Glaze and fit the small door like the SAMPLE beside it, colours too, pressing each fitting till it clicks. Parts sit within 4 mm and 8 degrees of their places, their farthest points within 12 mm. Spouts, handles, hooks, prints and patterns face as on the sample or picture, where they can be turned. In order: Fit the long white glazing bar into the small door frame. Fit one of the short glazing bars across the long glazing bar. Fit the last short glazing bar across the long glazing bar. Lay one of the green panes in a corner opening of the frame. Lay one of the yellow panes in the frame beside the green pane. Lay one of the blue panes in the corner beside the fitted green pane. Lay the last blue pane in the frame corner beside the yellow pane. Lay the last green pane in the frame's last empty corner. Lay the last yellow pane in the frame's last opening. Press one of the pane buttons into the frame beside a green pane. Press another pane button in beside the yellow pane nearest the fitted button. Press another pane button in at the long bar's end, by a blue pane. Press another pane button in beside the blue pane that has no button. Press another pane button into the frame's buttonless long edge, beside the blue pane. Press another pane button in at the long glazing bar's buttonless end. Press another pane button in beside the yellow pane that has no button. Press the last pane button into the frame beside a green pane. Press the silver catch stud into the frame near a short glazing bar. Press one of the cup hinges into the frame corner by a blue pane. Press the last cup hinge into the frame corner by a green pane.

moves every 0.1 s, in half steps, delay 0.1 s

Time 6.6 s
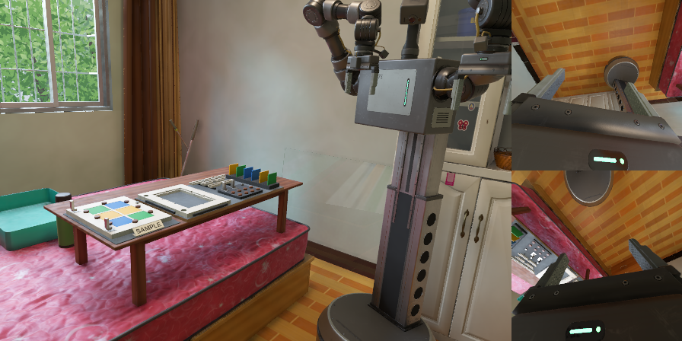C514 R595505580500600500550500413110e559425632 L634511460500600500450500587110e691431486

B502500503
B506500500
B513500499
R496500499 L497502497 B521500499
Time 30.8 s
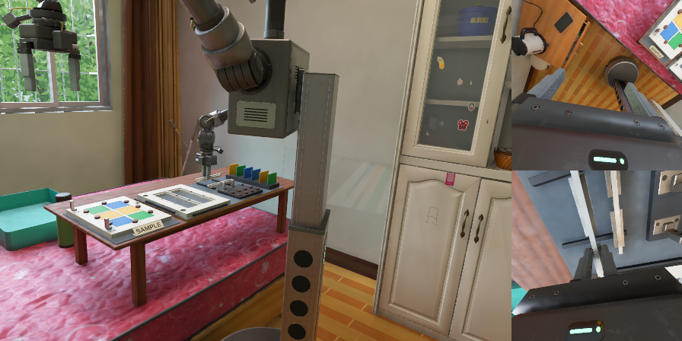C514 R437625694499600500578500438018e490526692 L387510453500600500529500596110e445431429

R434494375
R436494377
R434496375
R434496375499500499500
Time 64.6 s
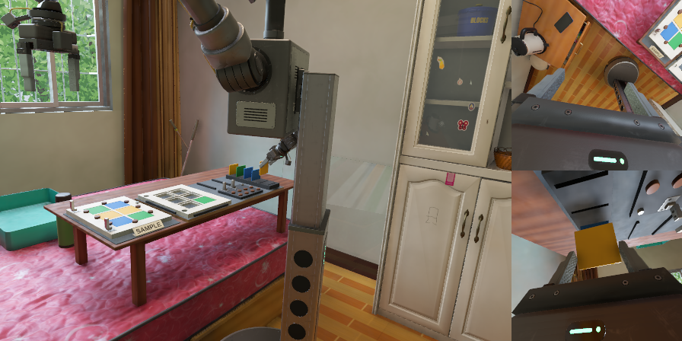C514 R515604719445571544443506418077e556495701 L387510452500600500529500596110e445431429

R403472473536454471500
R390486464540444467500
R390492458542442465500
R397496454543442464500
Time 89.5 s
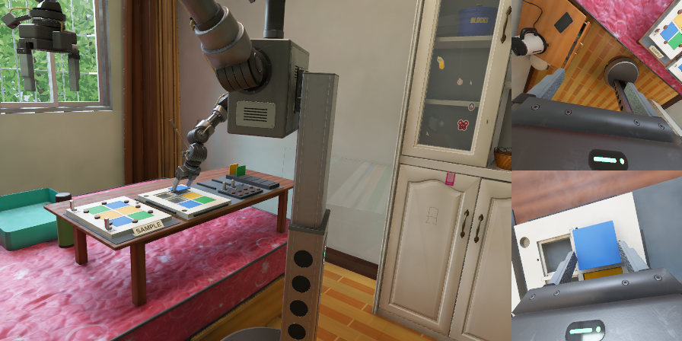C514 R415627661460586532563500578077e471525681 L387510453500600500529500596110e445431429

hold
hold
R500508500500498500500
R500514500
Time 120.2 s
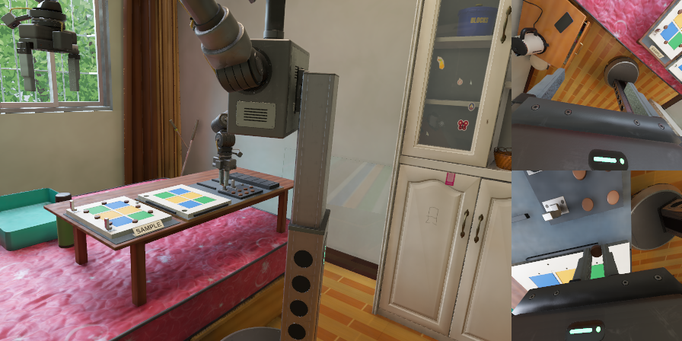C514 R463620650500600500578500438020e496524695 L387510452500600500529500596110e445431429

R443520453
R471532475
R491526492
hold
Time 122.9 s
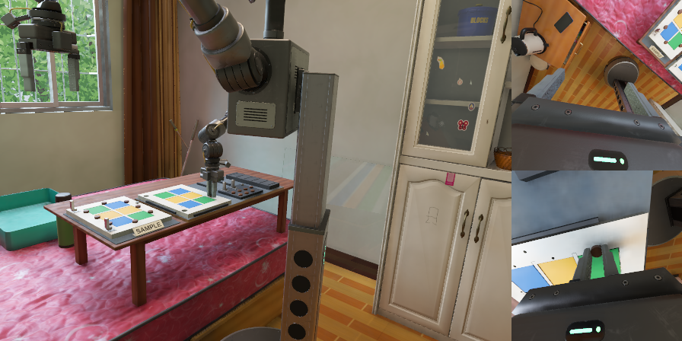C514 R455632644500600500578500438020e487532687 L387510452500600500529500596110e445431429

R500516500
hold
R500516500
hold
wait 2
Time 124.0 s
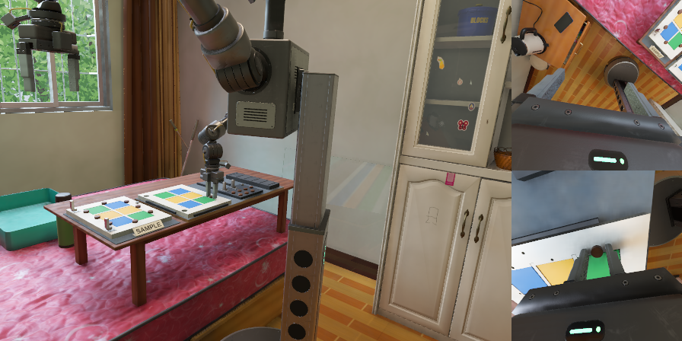C514 R455632644500600500578500438032e487533687 L387510453500600500529500596110e445431429

hold
hold
hold
hold
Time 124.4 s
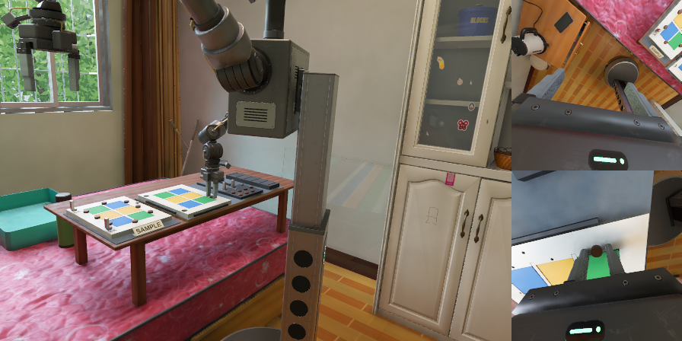C514 R455632644500600500578500438032e487533687 L387510452500600500529500596110e445431429

hold
R500480500
R500460500
R504438504
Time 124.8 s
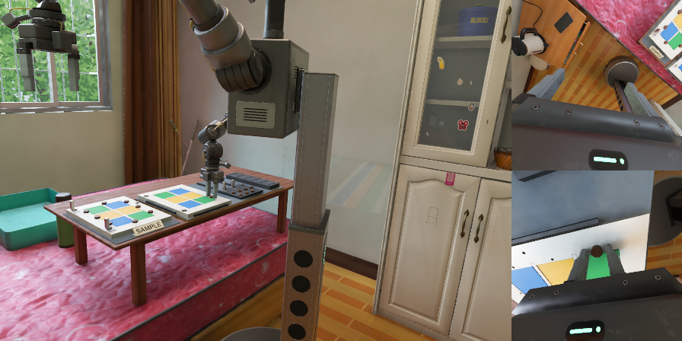C514 R455629644500600500578500438032e487531688 L387510453500600500529500596110e445431429

R513436513500500500504
R530448535
R552472559
R574490582
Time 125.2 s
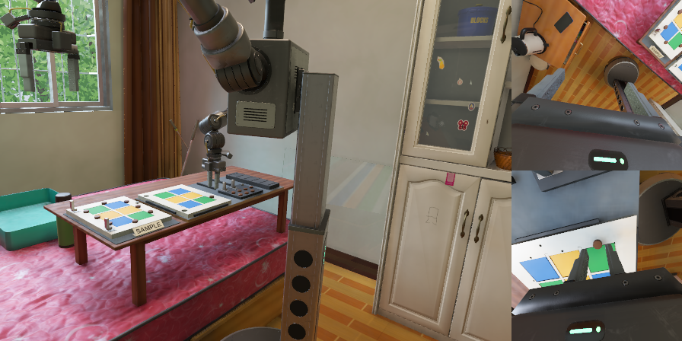C514 R457619647499600500578501438032e490525692 L387510452500600500529500596110e445431429

R584498595
R588500599
R589500600e617448532
R589500598
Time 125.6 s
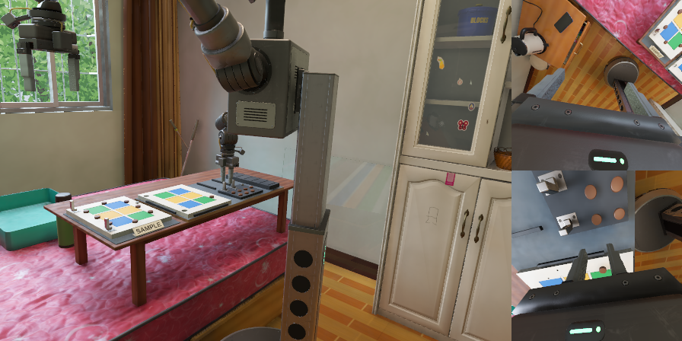C514 R475618667500600500578500438036e517515703 L387510453500600500529500596110e445431429

R586500598
R586500598
R582502593
R566518575
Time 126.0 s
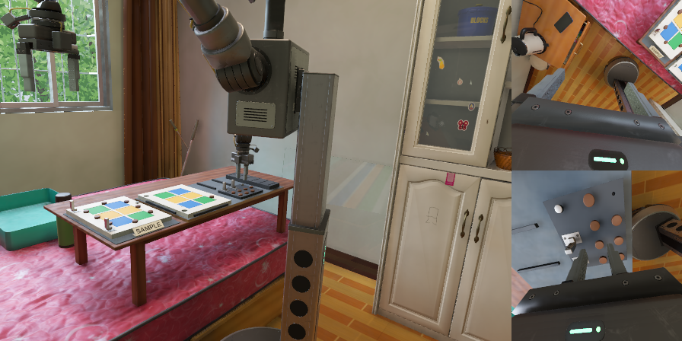C514 R492618686500600500578500438036e536506704 L387510452500600500529500596110e445431429

R548534554
R524546526
R510548510
R501534501
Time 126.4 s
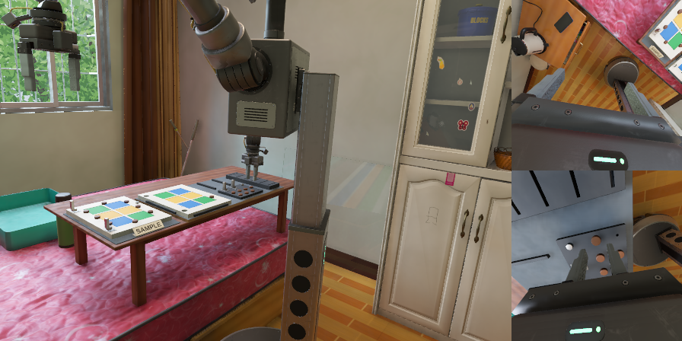C514 R501623695500600500578500438036e539506704 L388510453500600500529500596110e445431429

hold
hold
hold
R499510501
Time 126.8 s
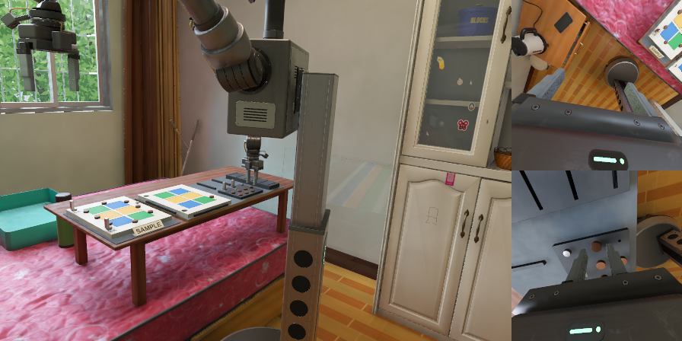C514 R501628696500600500578500438036e538508704 L387510453500600500529500596110e445431429

R499522504
R500528503
R501524501
R500514500
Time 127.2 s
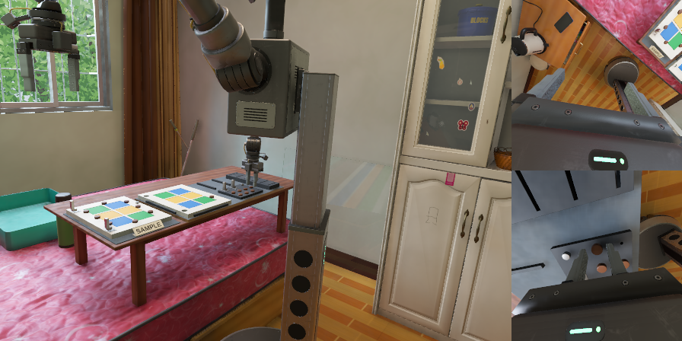C514 R501632696500600500578500438036e536511704 L387510453500600500529500596110e445431429

hold
hold
R500500500500500500464
R500500500
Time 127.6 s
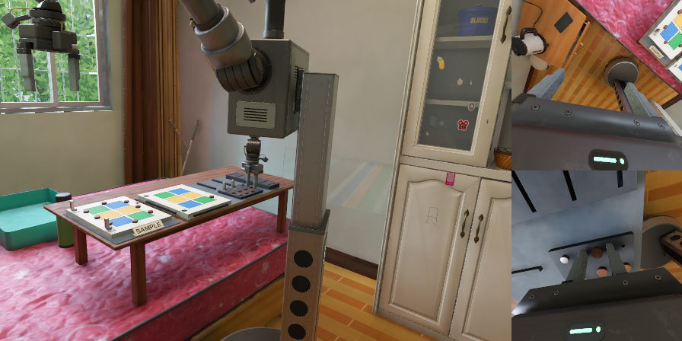C514 R501633696499600500578500438036e535512704 L387510453500600500529500596110e445431429

hold
hold
hold
hold
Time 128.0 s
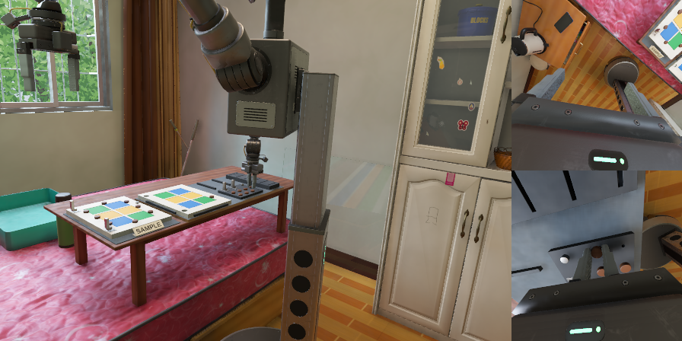C514 R501633696499600500578500438020e535512704 L387510453500600500529500596110e445431429

hold
hold
R500478500
R500454500
R497426497
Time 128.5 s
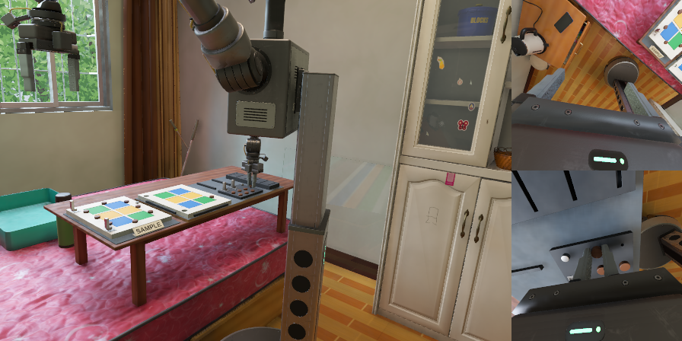C514 R501629696499600500578500438020e537509704 L387510453500600500529500596110e445431429

R490414493
R466428478
R439456463
R407482444
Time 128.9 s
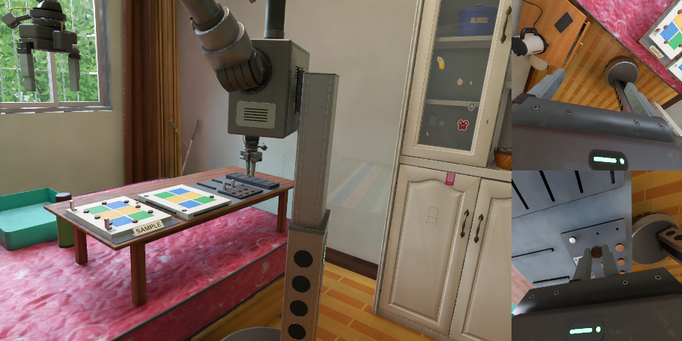C514 R495615692499600500578501438020e539504704 L388510452500600500529500596110e445431429

R386496434e397542500
R377500426e378546494
R379500427e372540485
R380500426
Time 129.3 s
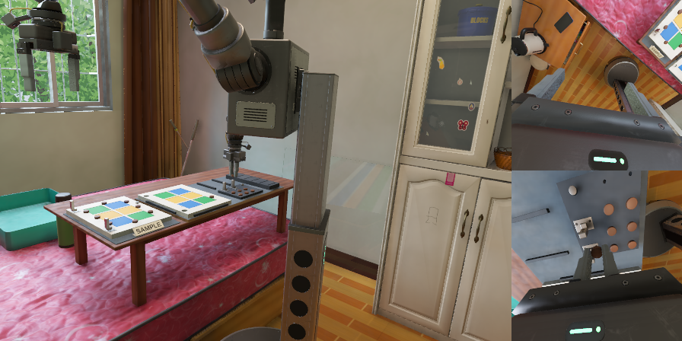C514 R471615679500600500578500438020e517512703 L387510453500600500529500596110e445431429

R379498424
R379498424
R383502428
R403514439
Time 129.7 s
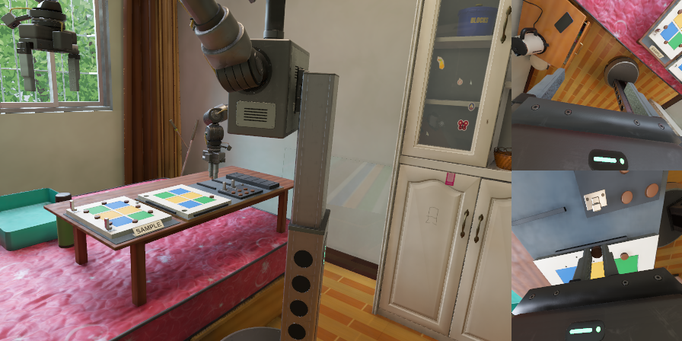C514 R448615664500600500578500438020e492519696 L387510453500600500529500596110e445431429

R427530455500500500500
R460544475
R484550490
R499536499
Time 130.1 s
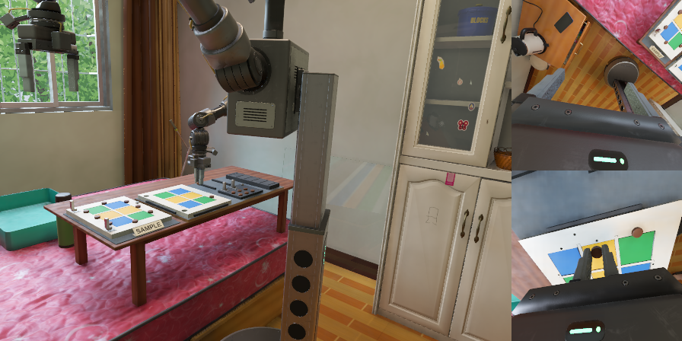C514 R437622657500600500578500438020e482525688 L387510452500600500529500596110e445431429

hold
hold
hold
hold
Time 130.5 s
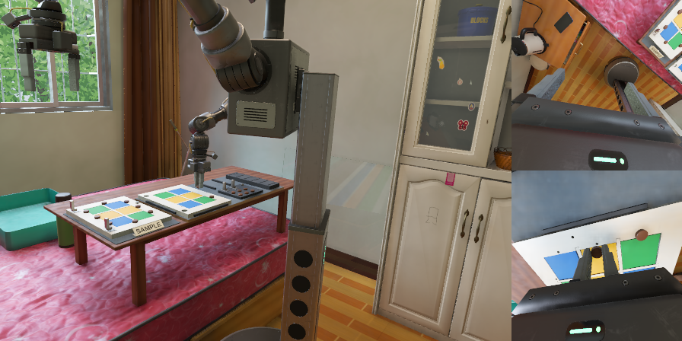C514 R438624658500600500578500438020e482526688 L387510453500600500529500596110e445431429

hold
hold
hold
hold
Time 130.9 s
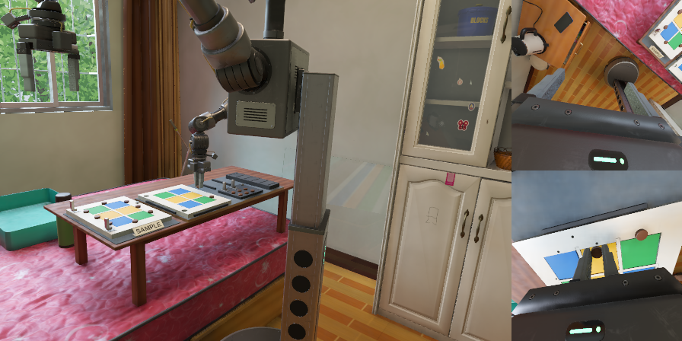C514 R438624658500600500578500438020e482526688 L387510453500600500529500596110e445431429

hold
R500510500
R501520501
R501524501
R501522501
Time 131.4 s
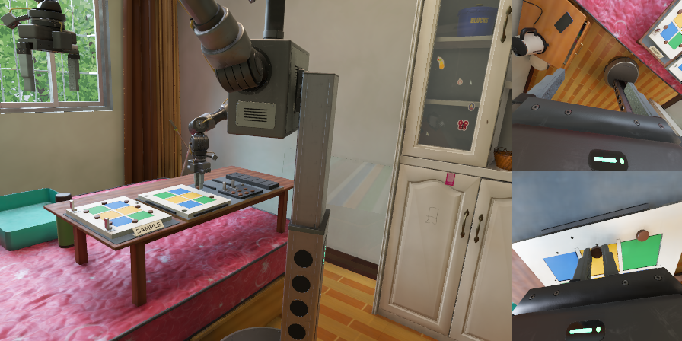C514 R438627658500600500578500438020e482528687 L387510452500600500529500596110e445431429

R500520500
R500516500
hold
R500502500
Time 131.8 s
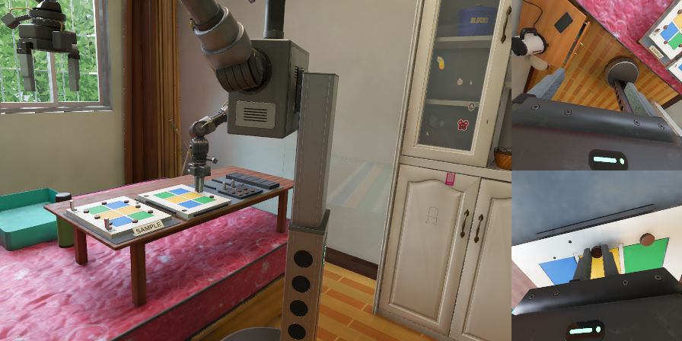C514 R438630658500600500578500438020e482530686 L387510453500600500529500596110e445431429

hold
hold
R500506500
R500512500
R500516500
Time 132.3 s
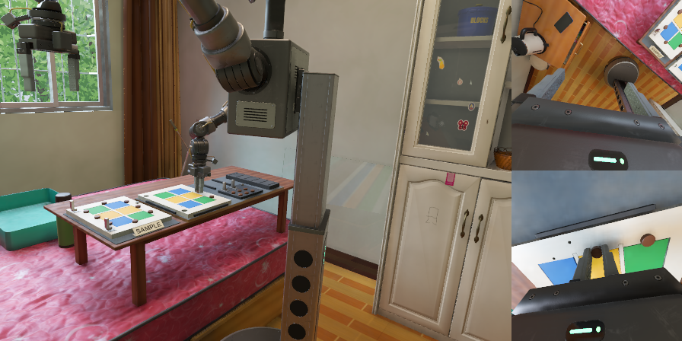C514 R438631658500600500578500438020e482530686 L387510453500600500529500596110e445431429

R499516499
hold
hold
hold
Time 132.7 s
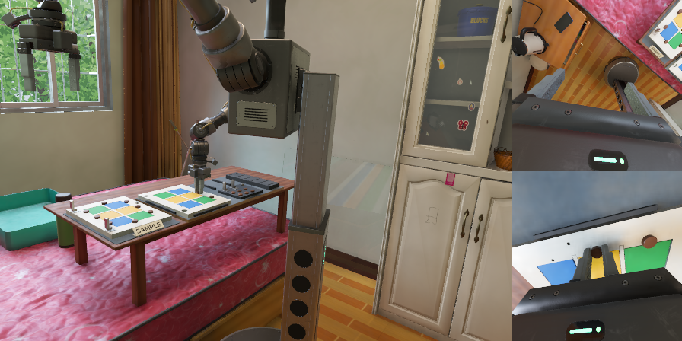C514 R438632658500600500578500438020e482531686 L388510452500600500529500596110e445431429

R500508500499500499512
R500500500
hold
hold
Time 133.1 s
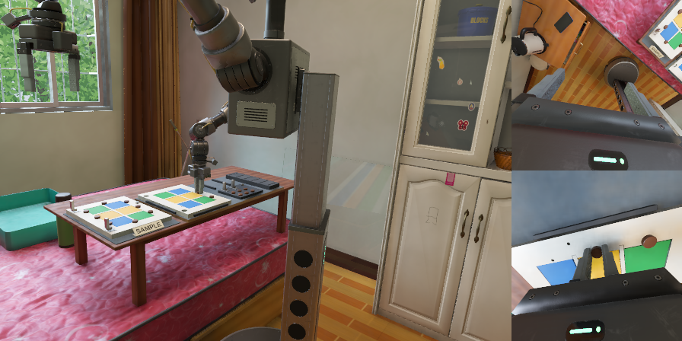C514 R438632658500600500578500438029e482530686 L387510452500600500529500596110e445431429

R501498499
hold
hold
hold
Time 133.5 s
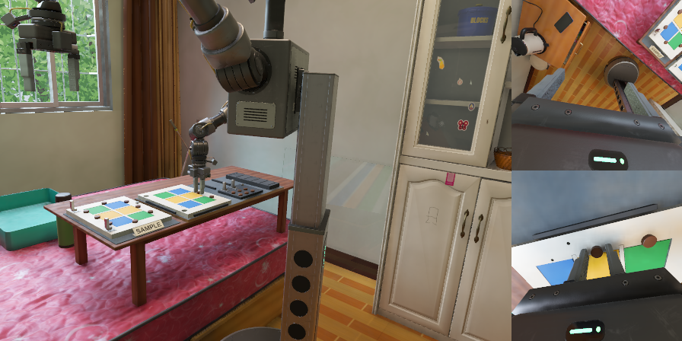C514 R438632658500600500578500438032e482530686 L387510452500600500529500596110e445431429

hold
R500482500e499484507
R501460501e500472514
R504440501e506464520
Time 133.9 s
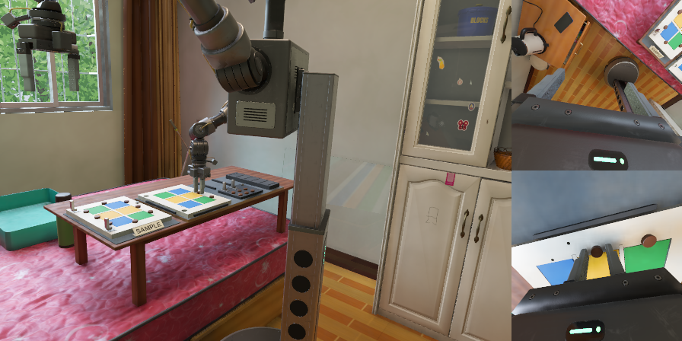C514 R438630658500600499578500438032e482528687 L387510453500600500529500596110e445431429

R516436504500500500504e516464524
R541448515
R573470526
R602490535
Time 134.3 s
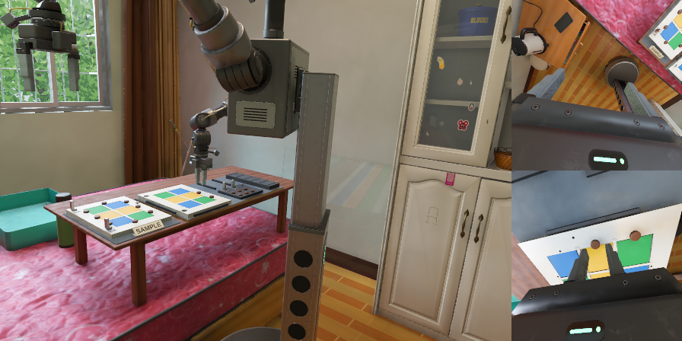C514 R443619659500600500578500438036e489522693 L387510452500600500529500596110e445431429

R618498539
R627500542
R628500540
R625500540
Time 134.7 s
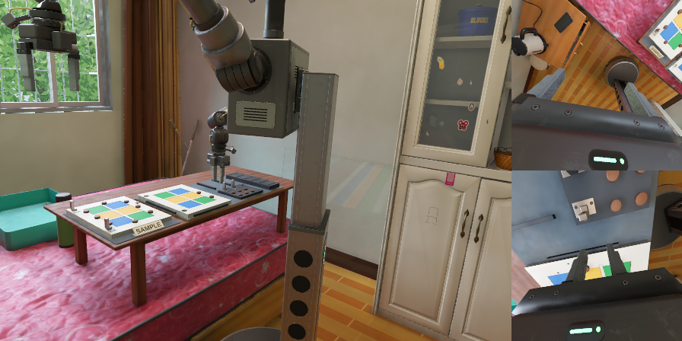C514 R466618667500600500578500438036e511518701 L387510453500600500529500596110e445431429

R625500540
R621500539
R618504539
R595518531
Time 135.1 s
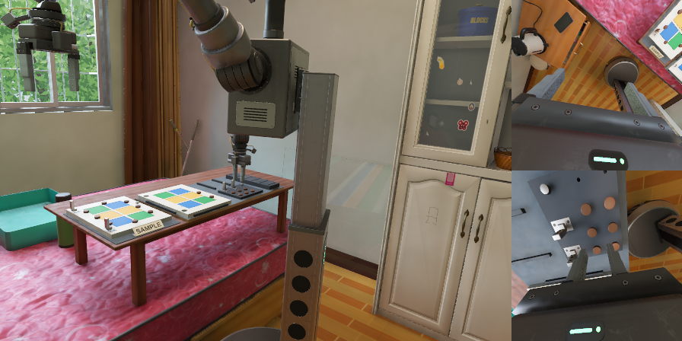C514 R490618675500600500578500438036e533510704 L387510453500600500529500596110e445431429

R565534522
R534546511
R513548504
R501534499
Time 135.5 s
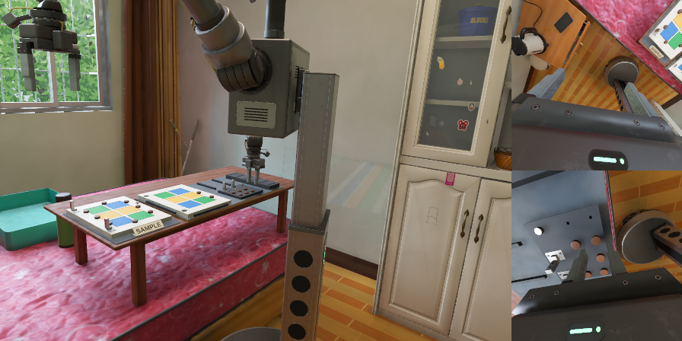C514 R502623679500600500578500438036e538509704 L388510452500600500529500596110e445431429

R500514500
hold
hold
hold
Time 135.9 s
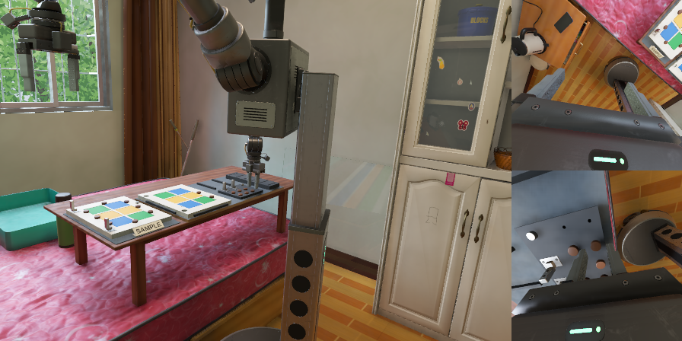C514 R502628679500600499578500438036e537511703 L387510453500600500529500596110e445431429

R499510501
R499522504
R500528503e484514499
R499524501
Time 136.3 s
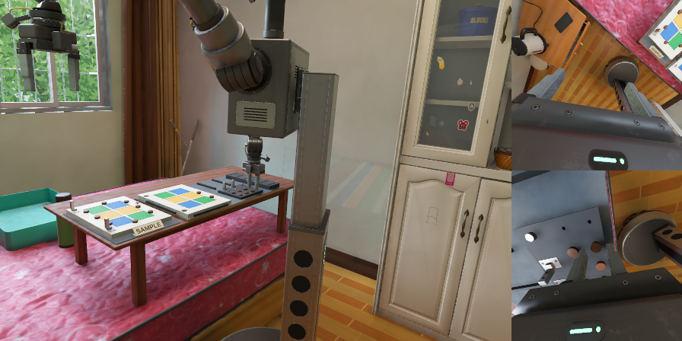C514 R502630679500600499578500438036e536512703 L387510452500600500529500596110e445431429

R500514500
hold
hold
R500500500501500501464
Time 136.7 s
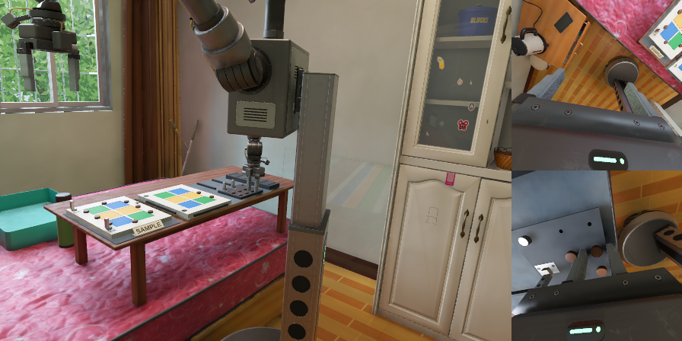C514 R502633679500600499578500438036e534514703 L387510453500600500529500596110e445431429

hold
R500500500500500500500
hold
hold
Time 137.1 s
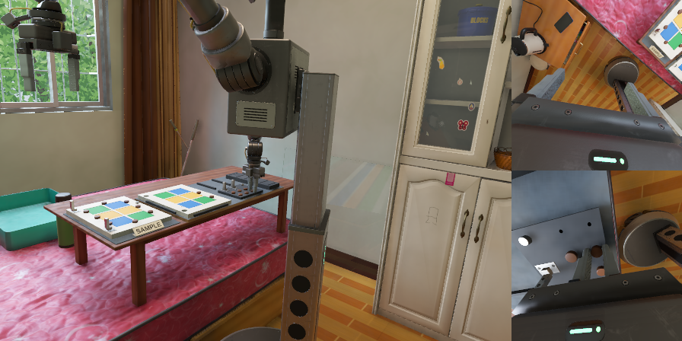C514 R502633679500600500578500438020e534514703 L387510453500600500529500596110e445431429

hold
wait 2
R500478500
R499456499
R494436494
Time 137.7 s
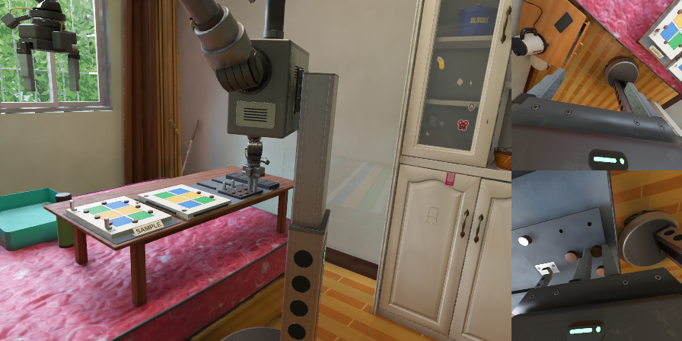C514 R502631679500600500578500438020e536512703 L387510453500600500529500596110e445431429

R484434482
R461452454
R437476428
R415492404
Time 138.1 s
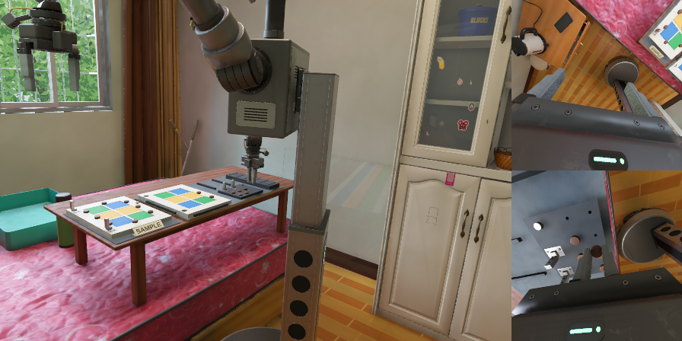C514 R497620673499600500578500438020e532511704 L388510452500600500529500596110e445431429

R406498395e370562482
R405500391e354560470
R406500393e351556456
R406500390e351554442
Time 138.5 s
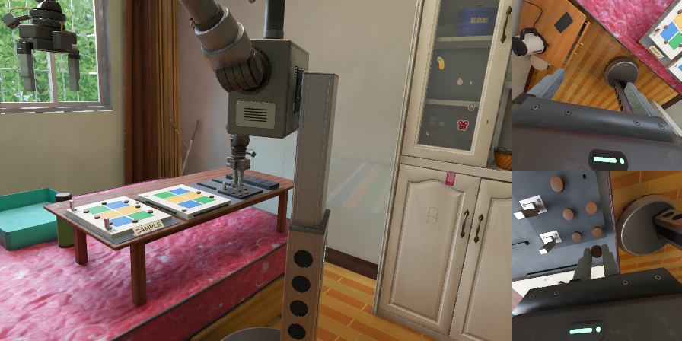C514 R482619656500600500578500438020e513520701 L387510453500600500529500596110e445431429

R408500391e350540430
R408500391e349520420
R409500395e353498413
R416500405e374490414
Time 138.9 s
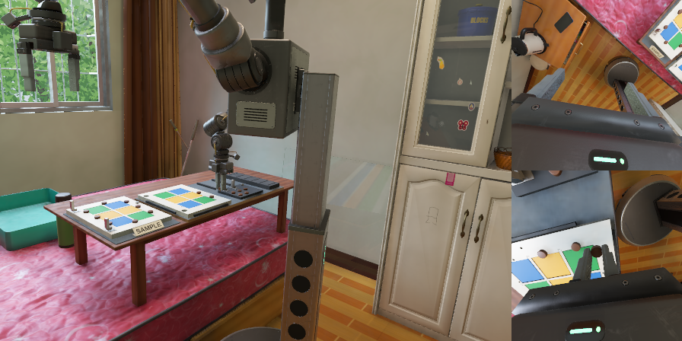C514 R461619632500600500578500438020e476528683 L387510453500600500529500596110e445431429

R429504418e405498422
R457520447e451514447
R478532473
R494526494
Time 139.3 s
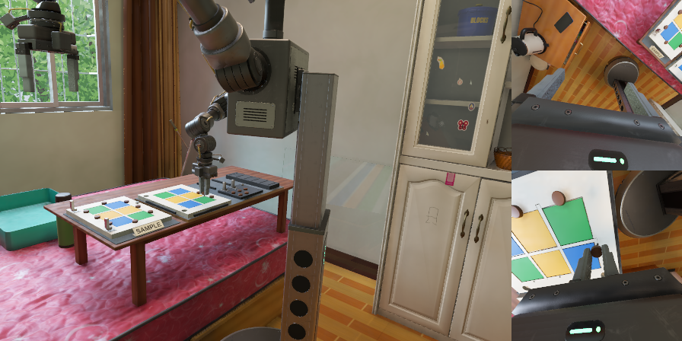C514 R448622617500600500578500438020e463529671 L387511452500600500529500596110e445431429

hold
R500502500
hold
hold
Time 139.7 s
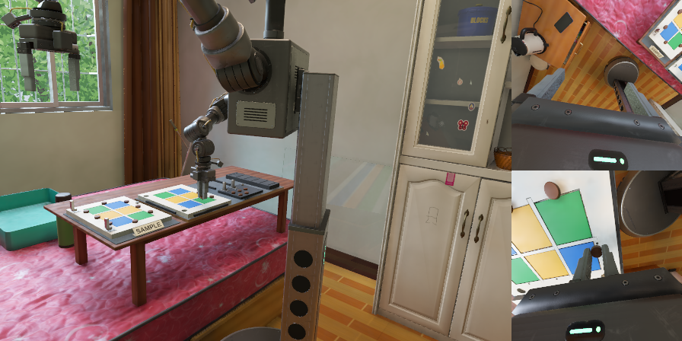C514 R448624617500600500578500438020e463530671 L387510453500600500529500596110e445431429

hold
hold
hold
hold
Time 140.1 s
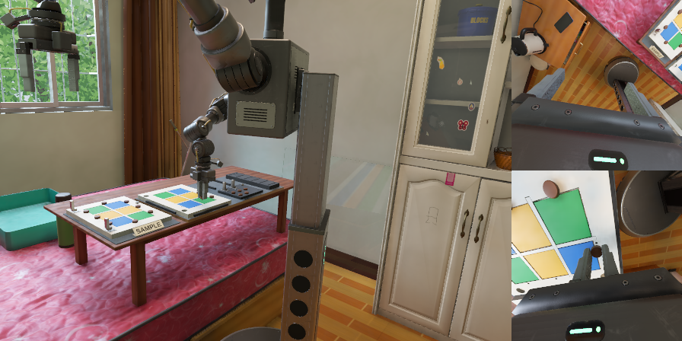C514 R448624617500600500578500438020e463530671 L387510452500600500529500596110e445431429

hold
hold
R501510501
R501520501
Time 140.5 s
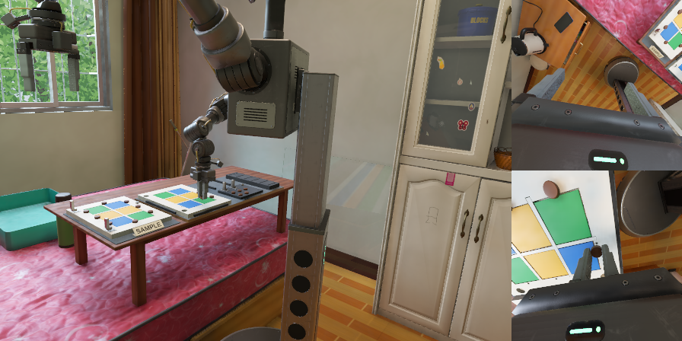C514 R448624617500600500578500438020e463531671 L387510452500600500529500596110e445431429

R501524501
R499522501
R500518500
R501514499
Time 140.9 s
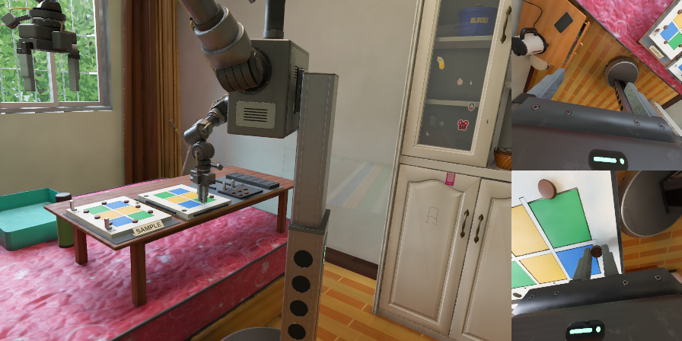C514 R448628617500600500578500438020e464533670 L387510453500600500529500596110e445431429

R500508500
hold
hold
R500500500
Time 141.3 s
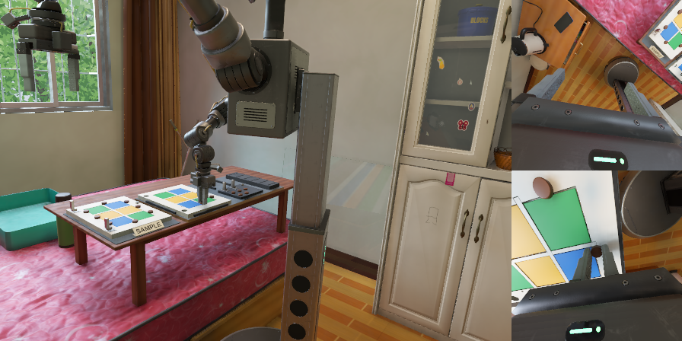C514 R448630617500600500578500438020e465534670 L387510452500600500529500596110e445431429

hold
R500504500
R500508500
R500514500
R500516500
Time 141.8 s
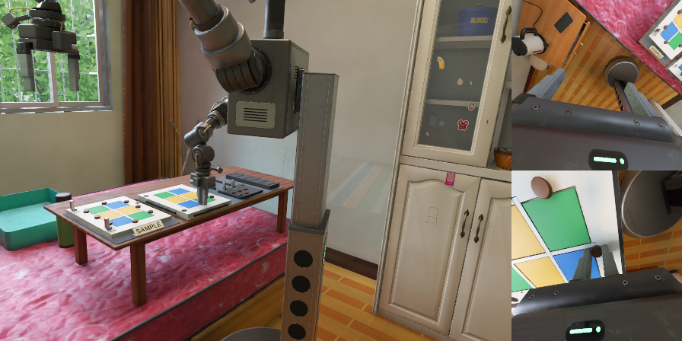C514 R448632617500600500578500438020e465535670 L387510452500600500529500596110e445431429

R500514500
hold
hold
hold
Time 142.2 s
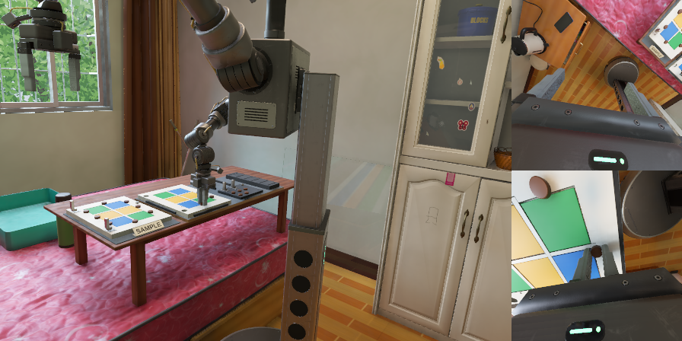C514 R448632617500600500578500438020e465535669 L388510452500600500529500596110e445431429

R500506500500500500512
R500500500
hold
hold
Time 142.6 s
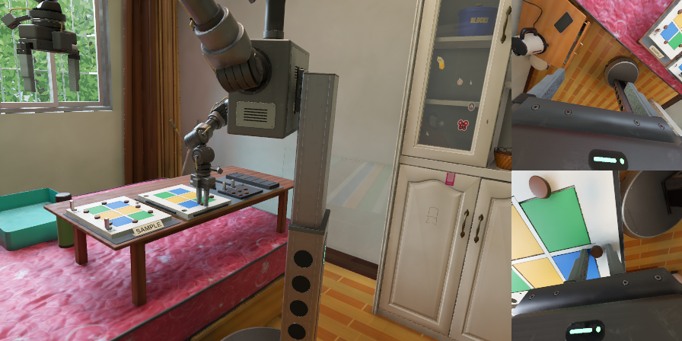C514 R448632617500600500578500438032e465535669 L387510453500600500529500596110e445431429

hold
hold
R500498500
hold
